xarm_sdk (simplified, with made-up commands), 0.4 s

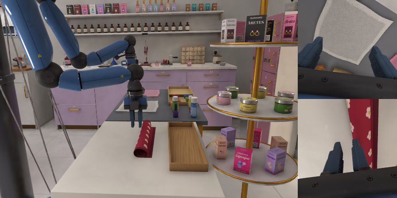R 469 -174 67, 0 0 -100, 96 -27 0, 22. L 511 301 196, 0 0 -100, 0 100 0, 94. Base. Camera 348 -1055 407, 19 95 -25, 98 -20 -2
right.set_servo_cartesian([469.2, -173.7, 66.9, 180.0, -0.1, 74.1])
right.set_gripper_position(196)
left.set_servo_cartesian([510.9, 300.7, 195.9, 180.0, -0.1, 180.0])
left.set_gripper_position(850)
base.move(0.0, 0.0, 0.0)

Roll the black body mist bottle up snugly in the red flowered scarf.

right.set_servo_cartesian([469.2, -173.9, 61.9, 180.0, -0.1, 74.1])
right.set_gripper_position(202)
left.set_servo_cartesian([510.4, 300.8, 196.2, 180.0, 0.0, 180.0])
base.move(0.1, 0.1, 0.0)
